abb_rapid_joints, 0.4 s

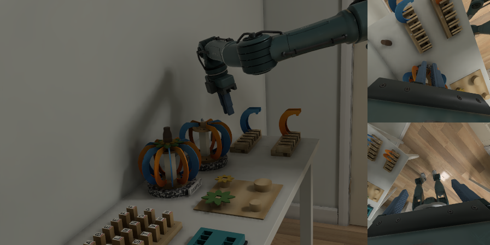R joints 113 29 -81 111 -64 101 -94, 345 -72 406, 0 0 -100, 0 -100 0, 110. L joints 61 62 -62 77 91 -87 -82, 488 401 156, -2 -24 -97, -100 6 0, 13. Torso joints 464. Base. Camera -688 1134 518, 87 -42 -27, -46 -89 -8
T_ROB_R: MoveAbsJ [112.8,29.4,-81.2,111.3,-63.8,100.5,-94.0], vmax, fine, tool0;
T_ROB_R: g_MoveTo 110.0;
T_ROB_L: MoveAbsJ [60.6,62.1,-61.7,77.3,90.7,-87.1,-82.2], vmax, fine, tool0;
T_ROB_L: g_MoveTo 13.2;
Set_torso [464.1];
Set_base [0.0,0.0,0.0];

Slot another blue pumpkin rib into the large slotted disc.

T_ROB_R: MoveAbsJ [112.7,29.4,-81.3,111.4,-63.9,100.4,-94.0], vmax, fine, tool0;
T_ROB_L: MoveAbsJ [60.4,60.7,-63.0,82.9,85.9,-79.3,-44.2], vmax, fine, tool0;
Set_torso [465.0];
